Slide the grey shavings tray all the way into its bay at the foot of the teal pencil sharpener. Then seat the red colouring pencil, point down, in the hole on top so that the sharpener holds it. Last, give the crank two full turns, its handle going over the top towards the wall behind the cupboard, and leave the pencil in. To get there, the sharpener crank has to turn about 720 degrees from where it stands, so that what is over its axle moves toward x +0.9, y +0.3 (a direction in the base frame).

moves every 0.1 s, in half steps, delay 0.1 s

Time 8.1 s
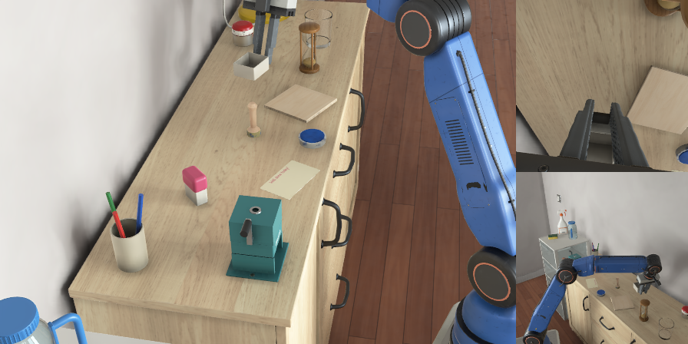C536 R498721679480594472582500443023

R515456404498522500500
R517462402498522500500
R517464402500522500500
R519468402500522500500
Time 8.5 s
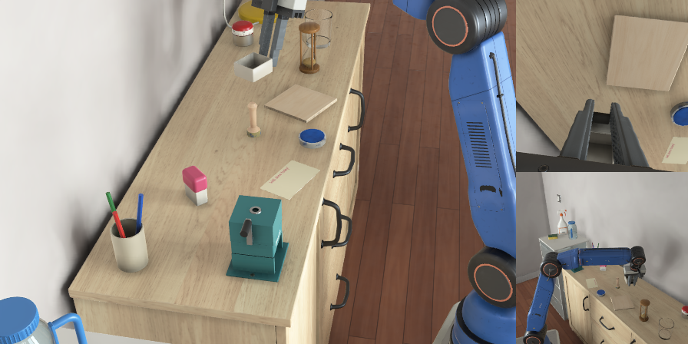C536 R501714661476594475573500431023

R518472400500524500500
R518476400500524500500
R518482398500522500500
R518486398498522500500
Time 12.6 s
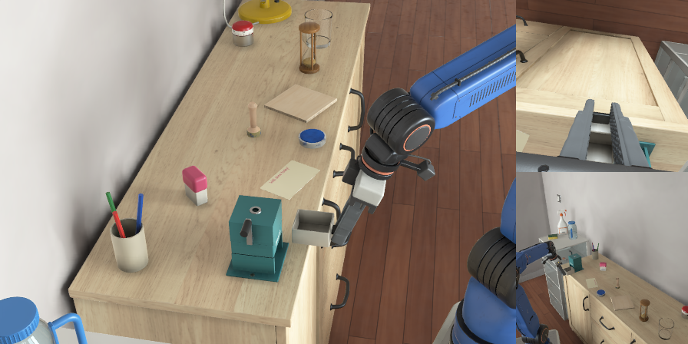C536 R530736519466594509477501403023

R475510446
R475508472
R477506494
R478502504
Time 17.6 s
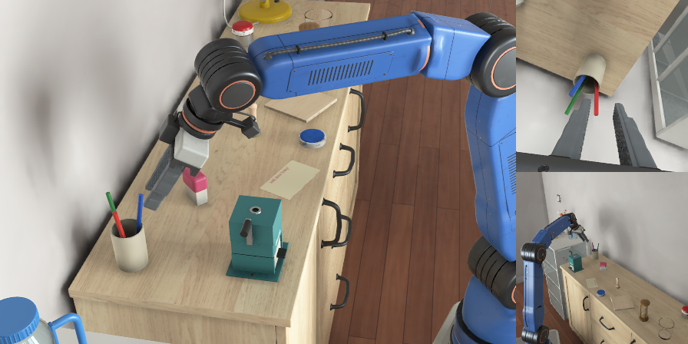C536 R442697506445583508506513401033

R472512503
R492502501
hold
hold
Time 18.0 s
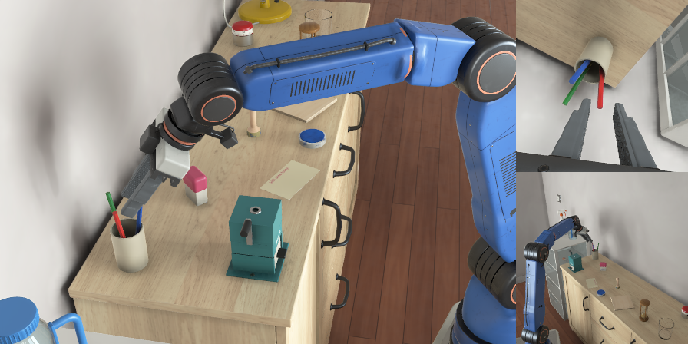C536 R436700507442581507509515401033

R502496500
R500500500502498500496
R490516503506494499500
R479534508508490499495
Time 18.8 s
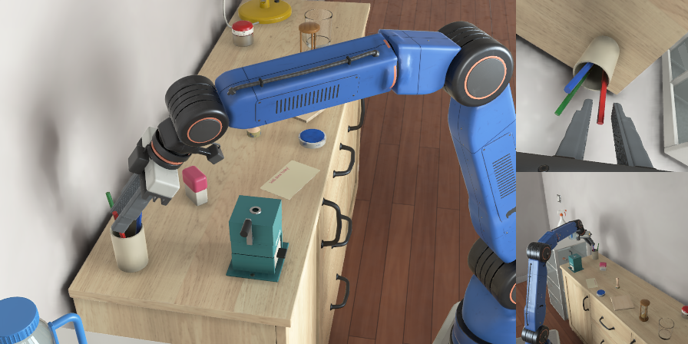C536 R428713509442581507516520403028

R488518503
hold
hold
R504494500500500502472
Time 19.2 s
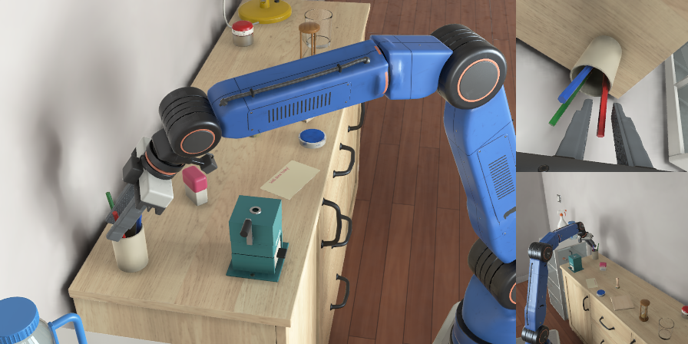C536 R427716509442581507516520403028

hold
hold
hold
hold
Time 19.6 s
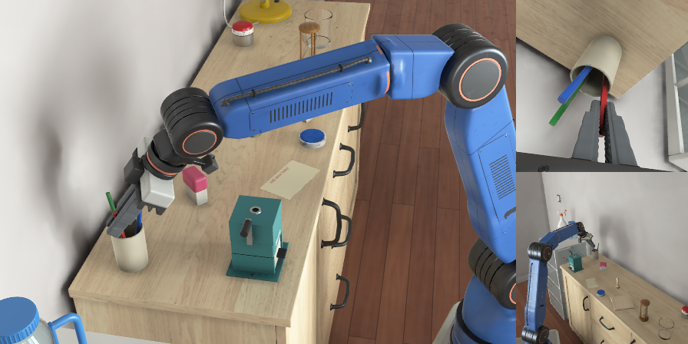C536 R427716509441581507516520403007

hold
R502496500
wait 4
R502494500
hold
hold
R502496502
hold
R502492500
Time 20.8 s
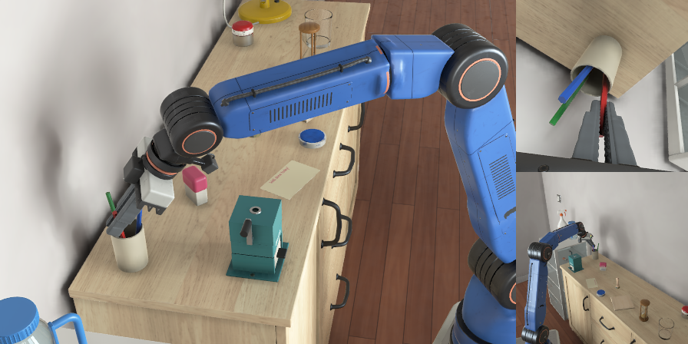C536 R427715509441581507516520403007

R502478496
R501460492
R501440488
R499426486
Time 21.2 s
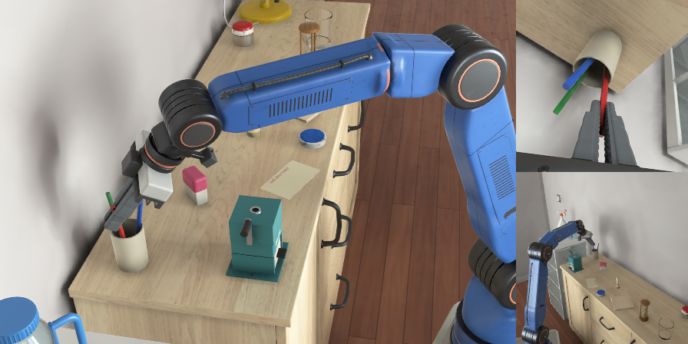C536 R427710508441581507516520403007

R498420484
R496420484
R499432488
R499450492
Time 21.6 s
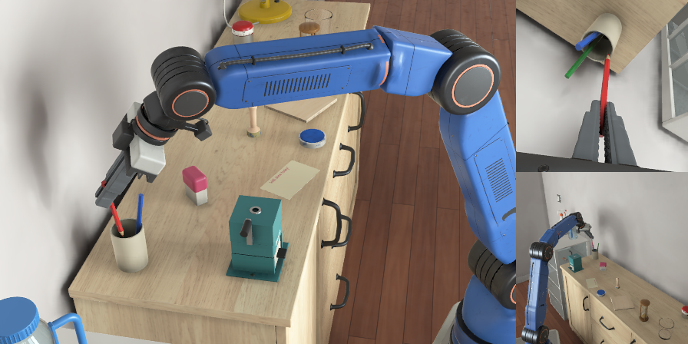C536 R426694505442581507516520403007

R502472496
hold
hold
R522486504496496500500
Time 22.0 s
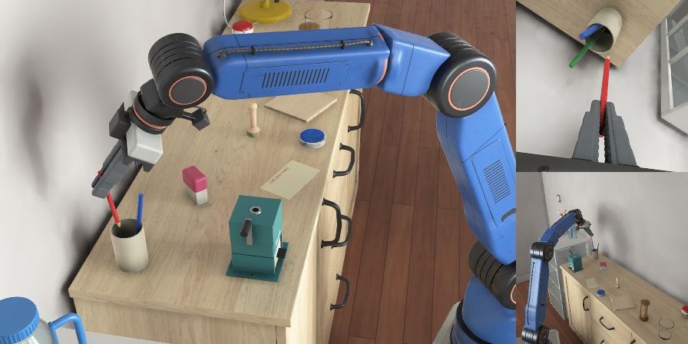C536 R425690504441581507516520403007

R545478508494492501500
R573476511492490501500
R590484513492488501500
R600486516490486501500
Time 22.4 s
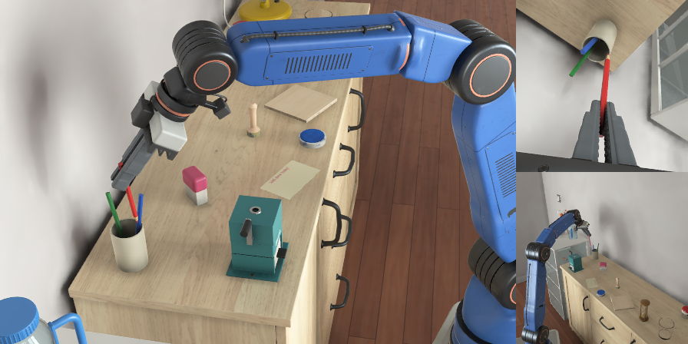C536 R439686506440580499522515404007

R602488516490486499500
R602488514490486499500
R600486514492486499500
R600484516492486499500
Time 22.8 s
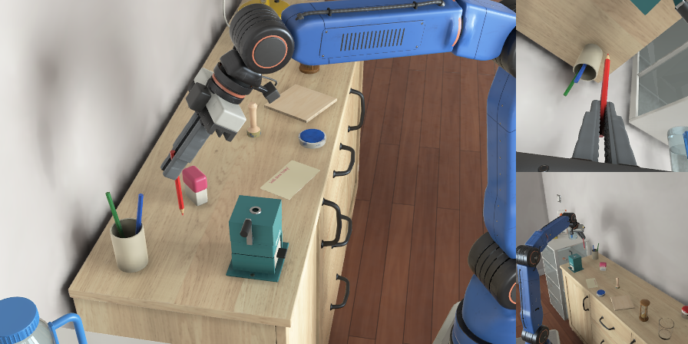C536 R458685509440579488531509405007

R600484514490486499500
R600484514490486499500
R596486513492488499500
R579496510494490501500
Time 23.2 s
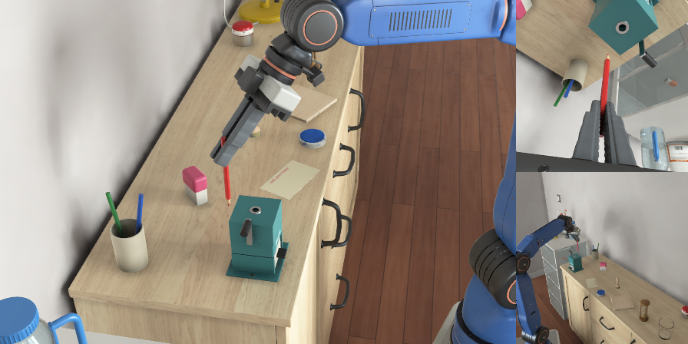C536 R479682512442578477541503409007

R557506507494492501500
R528506503496494498500
hold
hold
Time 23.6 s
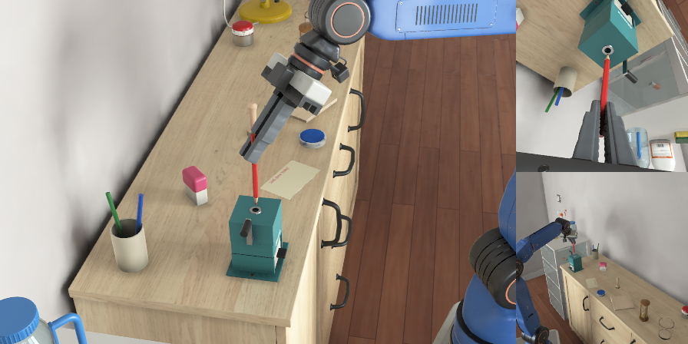C536 R489683514443577471545499411007

R502498498
hold
R498502498502500500500
R496508498
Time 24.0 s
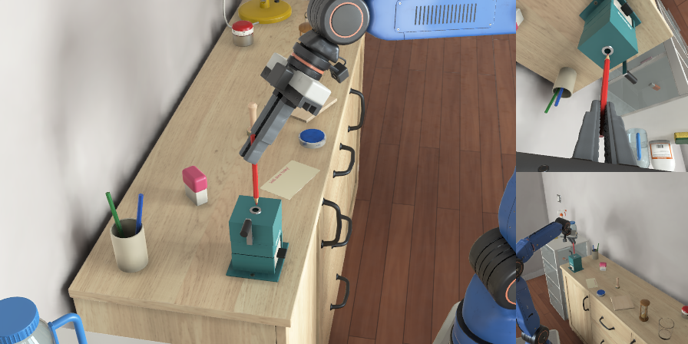C536 R489683514443577471545500411007

R498522498502502500500
R500532498
R500538498500500500500
R502542498
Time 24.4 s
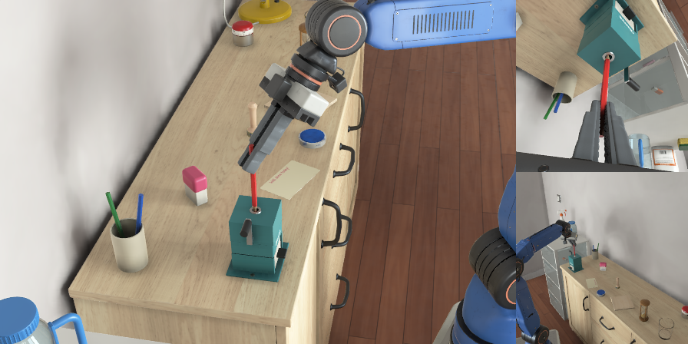C536 R488690514443577472545500411007

R500540500
R500538498
R500534498
R500528498
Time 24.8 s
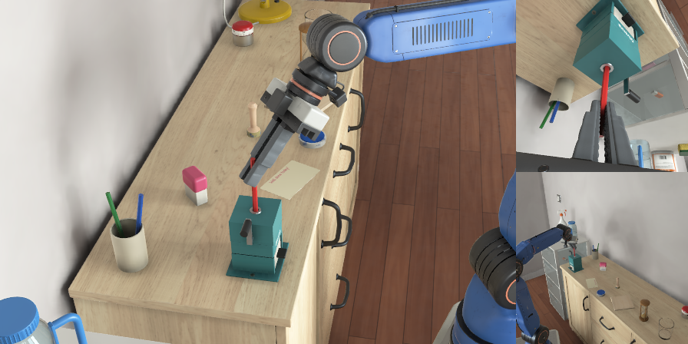C536 R488696514443577471545500411007

R500520498
hold
hold
R498510498
R498504498502500496523
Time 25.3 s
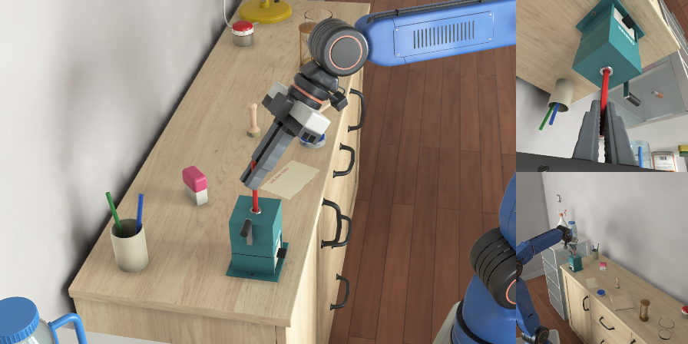C536 R489697514442576471545500411007

R498502498
R500502498
hold
R500502498502500500500
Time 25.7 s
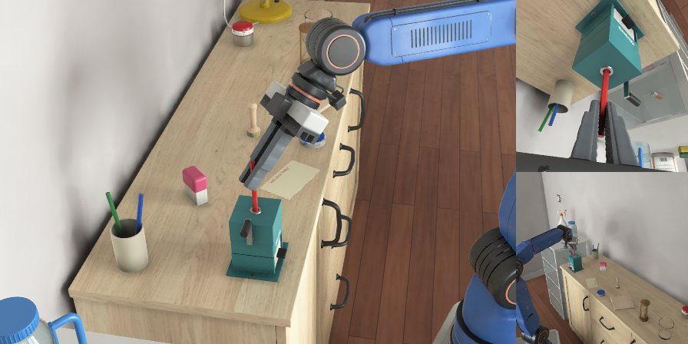C536 R488697514444577471545500411025

hold
hold
hold
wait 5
R523494506504498500500
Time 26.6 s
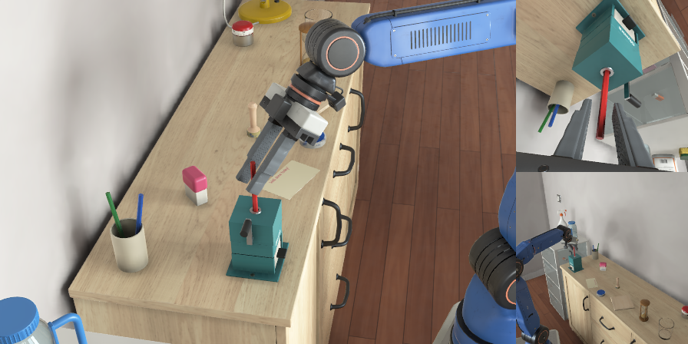C536 R488698514444578472545500411030

R544490514510496501500
R552490517520494504500
R548494515529492507503
R543498508533490507500
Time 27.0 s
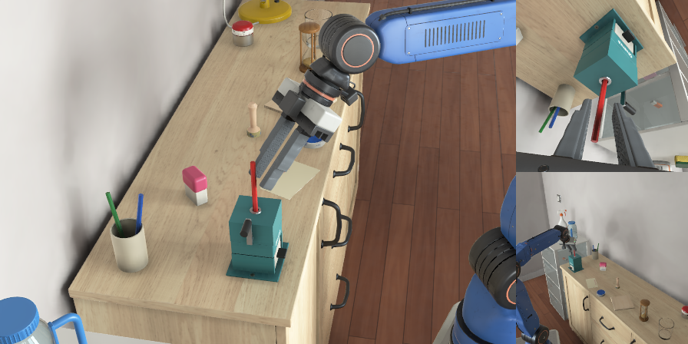C536 R495697516443579477547508412030

R540500500535488507500
R527506485537488506500
R514508475535488507500
R499508468535490507500
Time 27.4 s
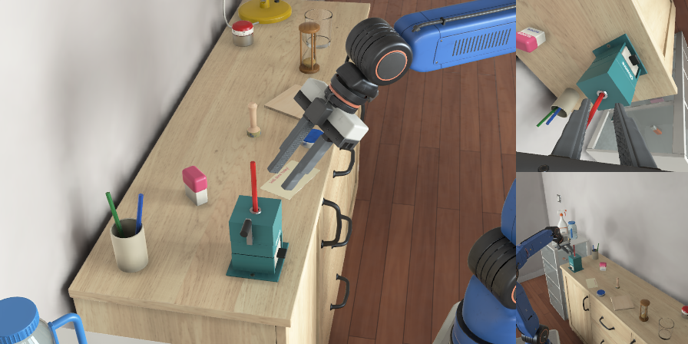C536 R503697516440580492553532422033

R489506467535490507500
R481506466535488507500
R477504466535488507503
R477502466535488507500
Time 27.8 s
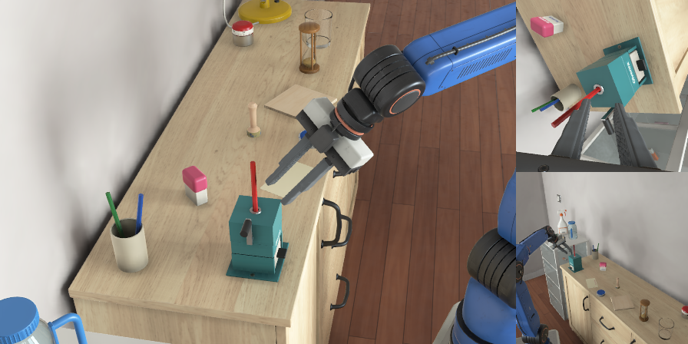C536 R501699509436576508557554438033

R475504466533488507500
R474504464533488507500
R476502464535490507500
R482506462535490509500
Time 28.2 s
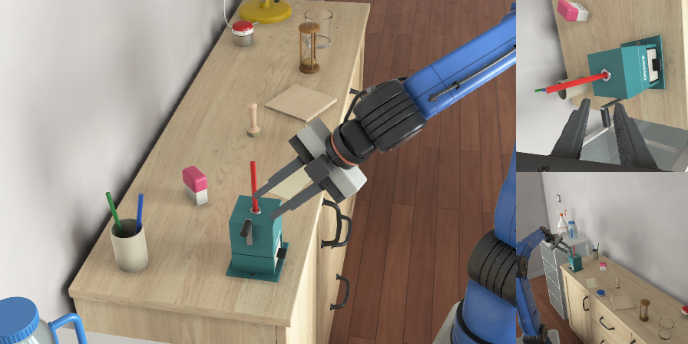C536 R495701501431569522559572462036

R486510463533488509500
R491512473527490505500
R495514486520492504500
R498508496512496503500
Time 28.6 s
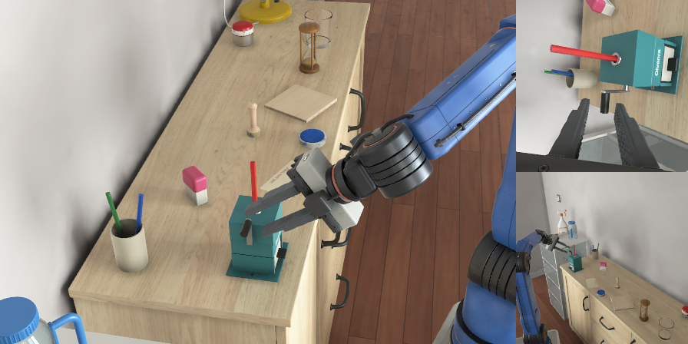C536 R492703495426560531557580482036

hold
hold
hold
hold
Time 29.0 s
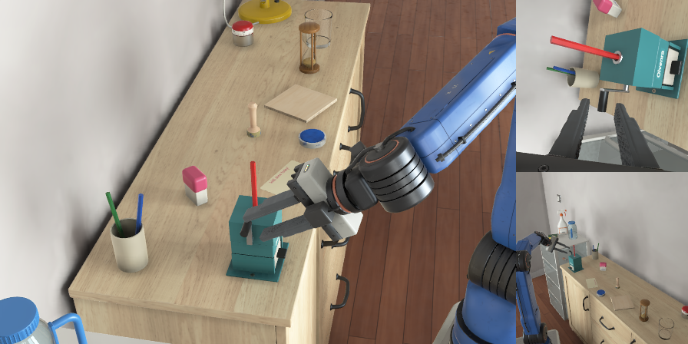C536 R491705494425557532557582487036

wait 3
R487508507500500500496
R473520513
R465526513
R469524509
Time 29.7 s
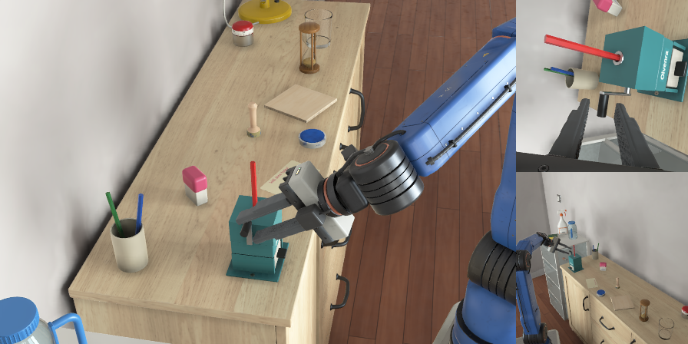C536 R487708496425557532557581487036

R481514508
R496502502498500502496
hold
R502496500500500500496
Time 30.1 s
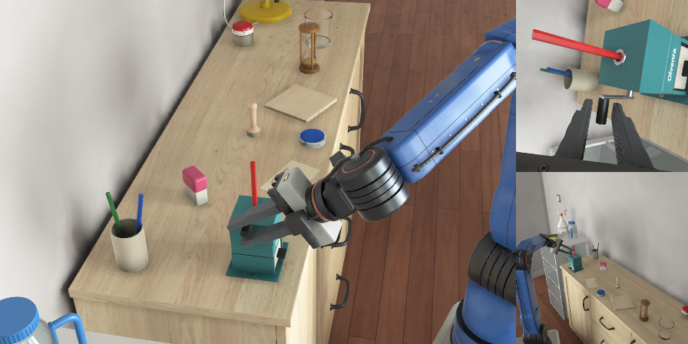C536 R484711498424557532556582486028

hold
R502496500500500500496
hold
R502496498500500500496
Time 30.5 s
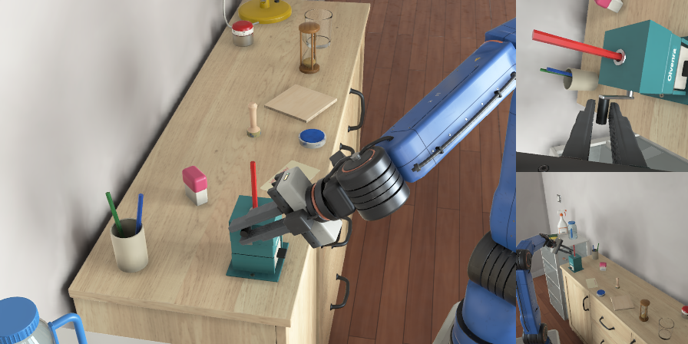C536 R484711498425557532556582487020

hold
R502498500500500500496
hold
R502496500500500500496
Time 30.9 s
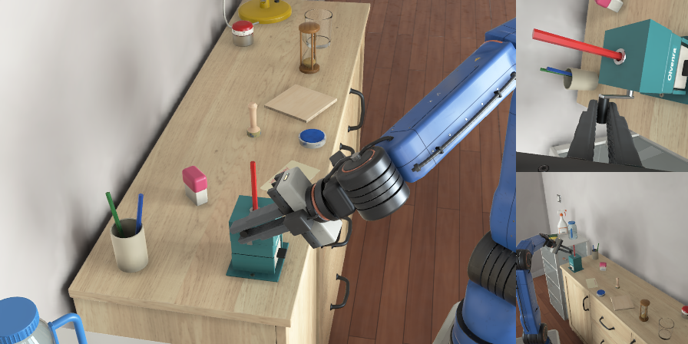C536 R484711497425557532556581487013

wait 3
R488500503
R473506507
R455518510
R445532513
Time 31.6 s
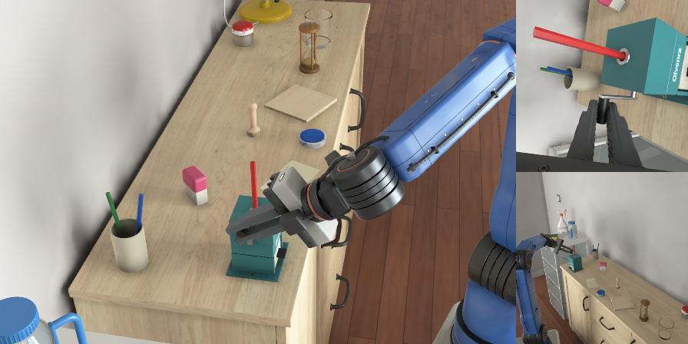C536 R481712498425558532557581487014

R453550511
R469560507
R488562501500502502500
R506562497
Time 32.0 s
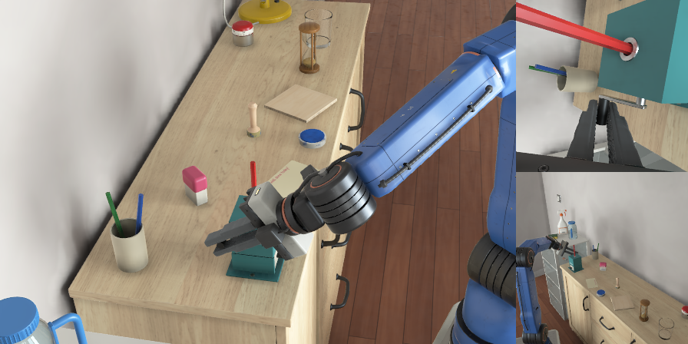C536 R472722500425558531557581487014

R525556494
R543544490
R559524486
R571504483
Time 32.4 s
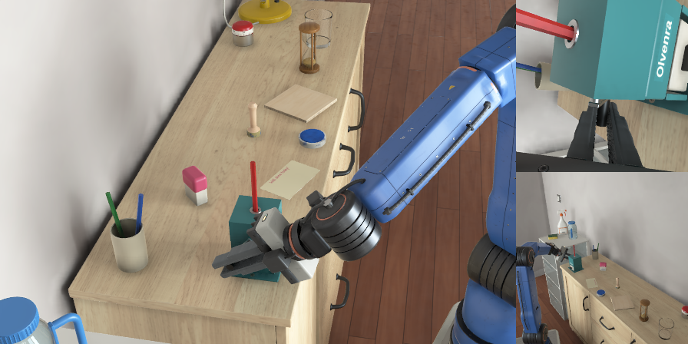C536 R476734499424557532557582488014

R573482485
R567464485
R555446489
R543436492
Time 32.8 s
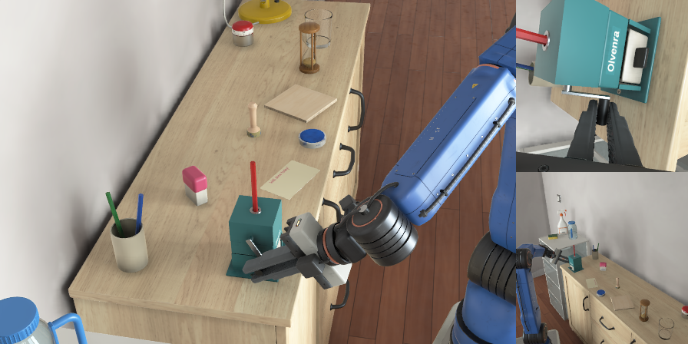C536 R490732496425558532557581487014

R524430496
R506430499
R486434503
R469442509
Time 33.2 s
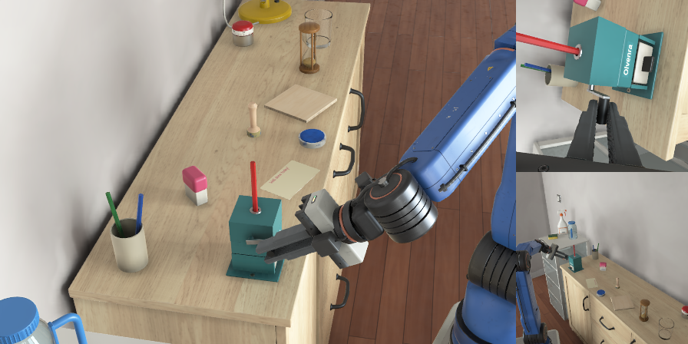C536 R494719495425558532557581487014

R449458513
R437478514
R431502515
R433520515
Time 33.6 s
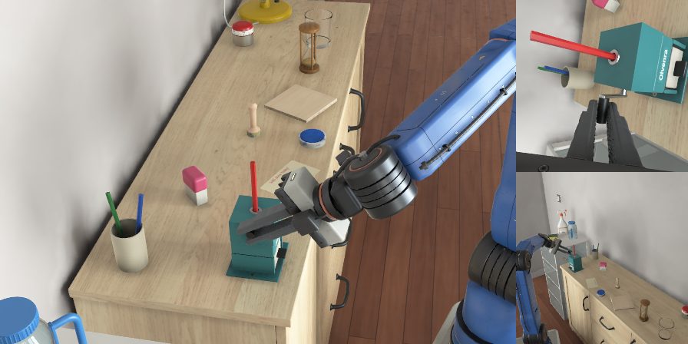C536 R483711498425558531558581487014

R441540514
R455552510
R473562507
R490564501
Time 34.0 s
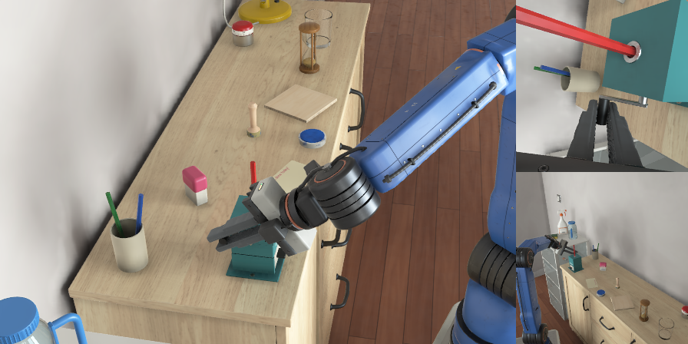C536 R472720500425558532557581487014

R512562497
R529554493
R549540489
R563522486
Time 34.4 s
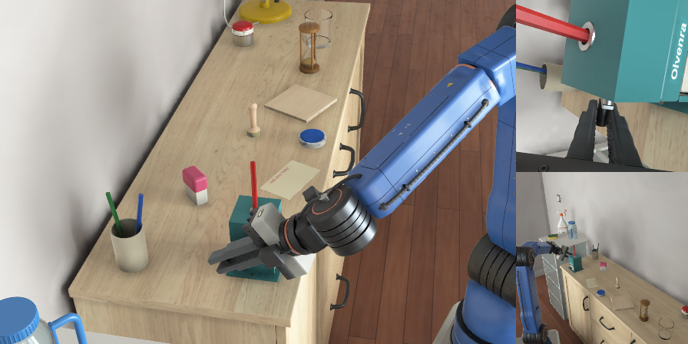C536 R474732500424557532557581488014

R571500483
R571482483
R565462486
R555444489
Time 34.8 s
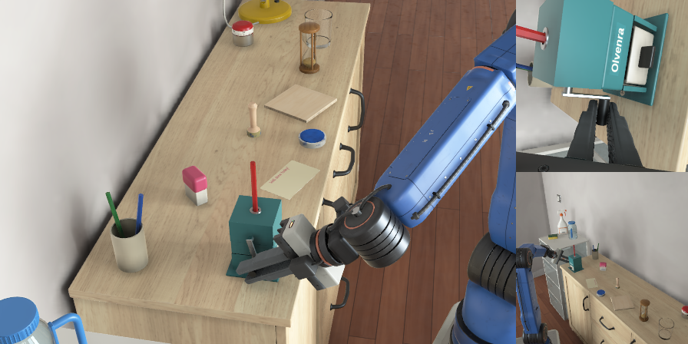C536 R487734497424557532557581488014

R537432492
R520430496
R498430500
R480436506
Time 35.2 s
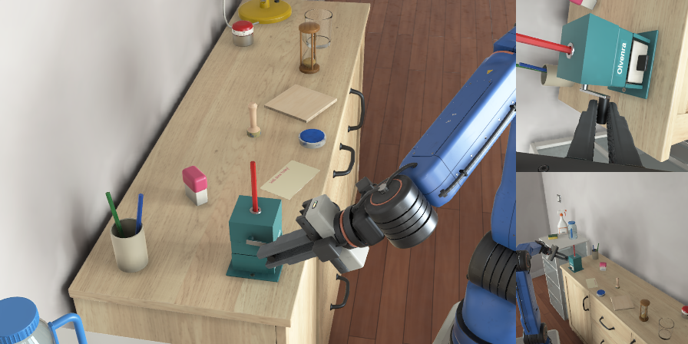C536 R495722495425558532557581487014

R461448510
R447466513
R449482513
R459492510
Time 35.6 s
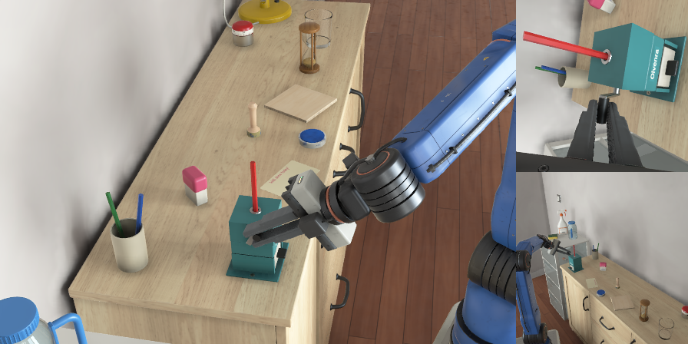C536 R488712496425558531558581487014

R476496504
hold
hold
hold
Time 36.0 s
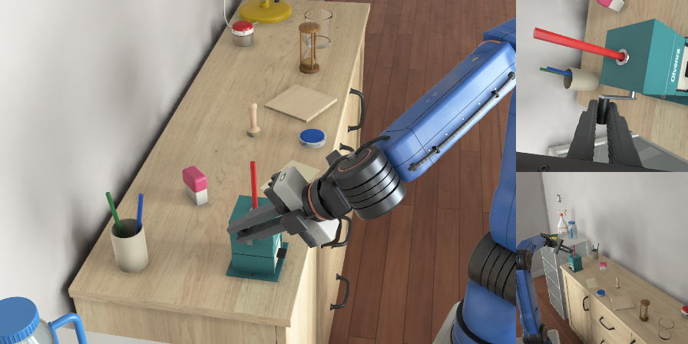C536 R483711498425558532557581487014

R500496500500500502521
hold
hold
hold
hold
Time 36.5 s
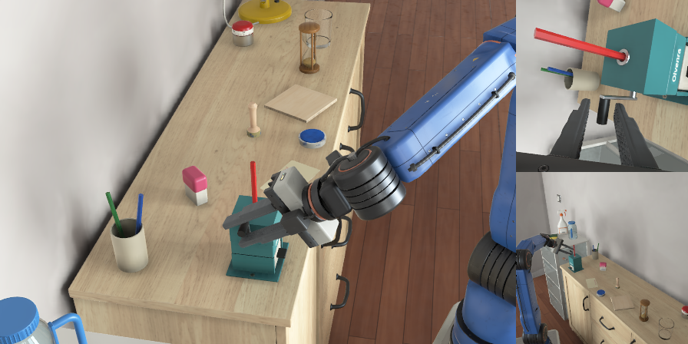C536 R482711498424557532556582487034

hold
R512490495
R529476487
R550460475500500500521
R567448465
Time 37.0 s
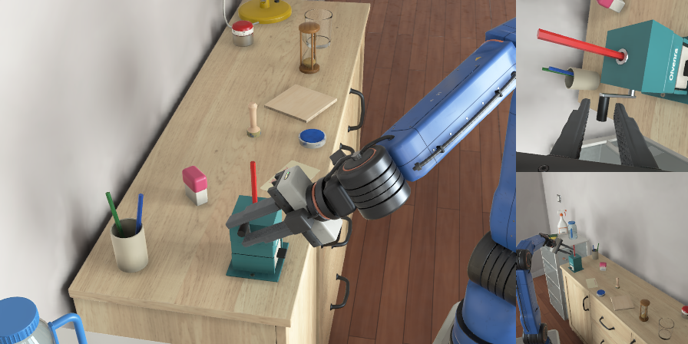C536 R485709497424557532556582487034

R569446463500500500535
R555454469
R536470478
R517486490
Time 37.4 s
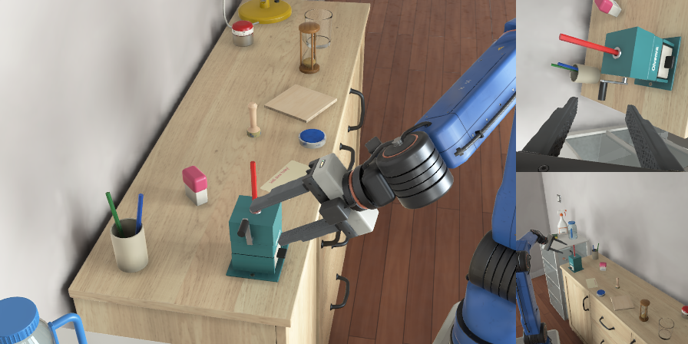C536 R498699490424557532556582487069

hold
hold
hold
hold
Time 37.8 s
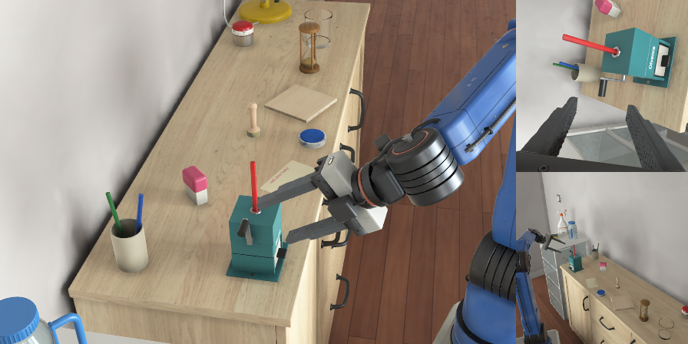C536 R500698488424557532556582487069

hold
hold
R502496498
hold
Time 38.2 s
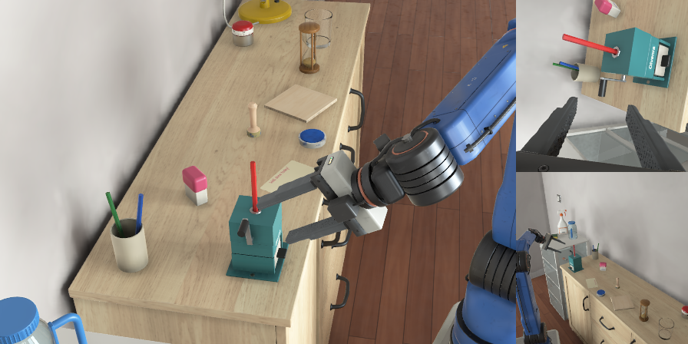C536 R500698488424557532556582487069

hold
hold
hold
hold
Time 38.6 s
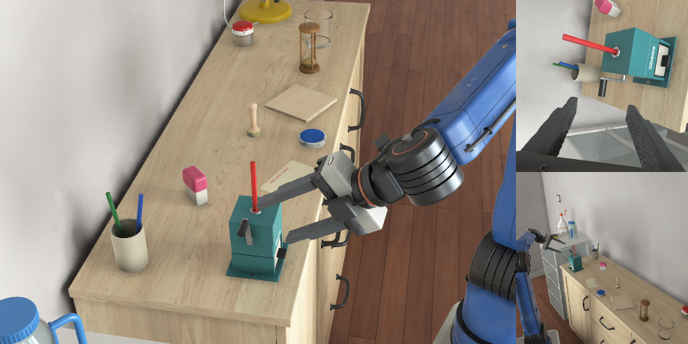C536 R500698488424557532556582487069

done
